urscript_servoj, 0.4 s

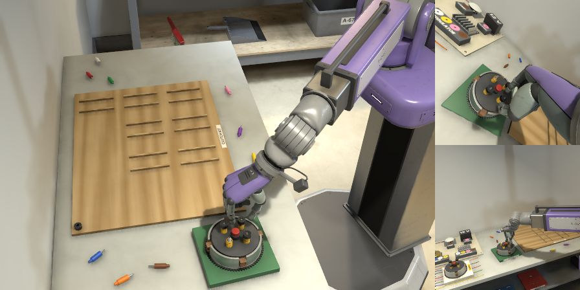R joints -30 85 51 -27 -59 49, 618 257 953, -2 0 -100, 98 -19 -1, 11, tips 15 26 122, 15 69 123, 7 34 79, -8 30 74, -18 31 65. Torso joints 705. Base. Camera 997 916 1847, -32 -67 -67, -90 43 0
servoj([-0.5199, 1.4793, 0.051, -0.4705, -1.0276, 0.8604])
rq_move(226)
set_thumb([0.015, 0.026, 0.122])
set_index([0.015, 0.069, 0.123])
set_middle([0.007, 0.034, 0.079])
set_ring([-0.008, 0.030, 0.074])
set_little([-0.018, 0.031, 0.065])
set_torso([0.705])
set_base([0.000, 0.000, 0.0000])

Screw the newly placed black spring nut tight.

servoj([-0.3284, 1.4771, 0.048, 0.3129, -0.9030, -0.5303])
rq_move(225)
set_middle([0.007, 0.036, 0.086])
set_ring([-0.008, 0.031, 0.077])
set_little([-0.018, 0.032, 0.071])
set_base([0.000, 0.000, 0.0004])
